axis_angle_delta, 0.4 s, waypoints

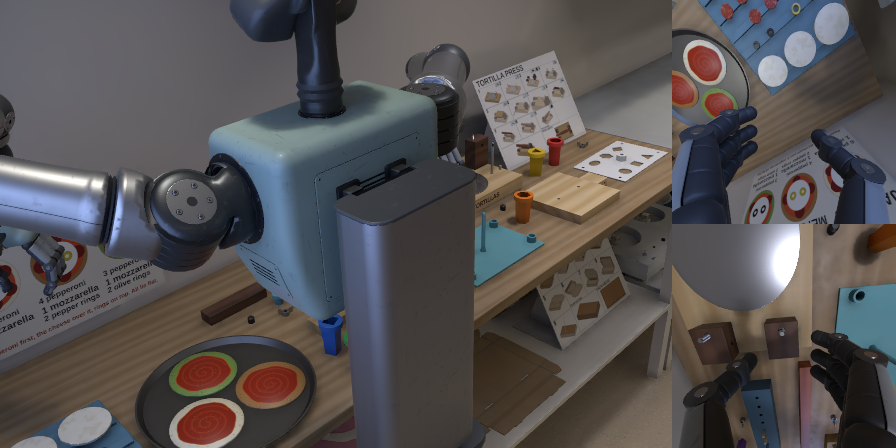R 474 -718 131, -3 -1 -100, -100 0 3, 62, tips 0 -40 145, 23 39 146, 0 39 147, -23 38 147. L 477 349 309, 0 -1 -100, 65 76 -1, 62, tips 0 41 144, 23 -39 146, 0 -39 147, -23 -39 147. Base. Camera -709 613 949, 69 -56 -47, -66 -75 -8

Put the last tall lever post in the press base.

right position: 0.0 0.2 0.1; rotation: -0.99 0.09 -0.06 0.2; gripper: 6.2; thumb: 0.0 -0.1 0.0; index: 0.0 0.1 0.0; middle: 0.0 0.0 0.0; ring: 0.0 0.0 0.0
left position: 0.0 0.2 -0.1; rotation: -0.99 0.11 0.05 0.2; gripper: 6.3; thumb: 0.0 0.0 0.0; index: 0.0 0.0 0.0; middle: 0.0 0.0 0.0; ring: 0.0 0.0 0.0
base: -1.2 -4.6 0.0
